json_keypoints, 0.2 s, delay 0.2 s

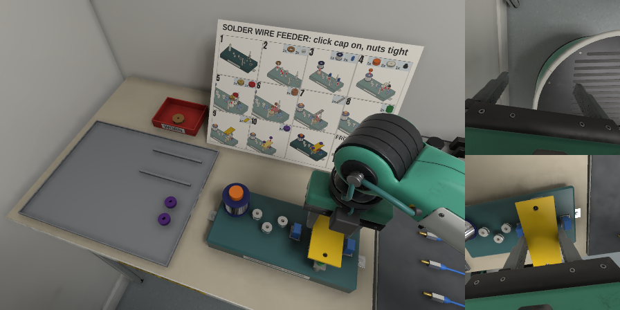R 476 -294 976, 0 0 -100, -10 -99 0, 51. L 185 246 433, 16 -1 -99, -20 -98 -2, 110. Camera 262 -185 1434, 58 16 -80, 22 -97 -3
{"right": {"points": [475.4, -294.5, 1095.6, 479.4, -259.1, 975.7, 472.2, -329.5, 975.6]}, "left": {"points": [166.0, 247.2, 551.3, 171.8, 182.5, 431.2, 197.7, 309.9, 434.2]}}

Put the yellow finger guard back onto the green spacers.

{"right": {"points": [475.2, -294.8, 1085.7, 478.8, -264.6, 965.7, 472.6, -325.0, 965.7]}, "left": {"points": [166.0, 247.5, 551.2, 171.7, 182.8, 431.2, 197.8, 310.1, 434.1]}}
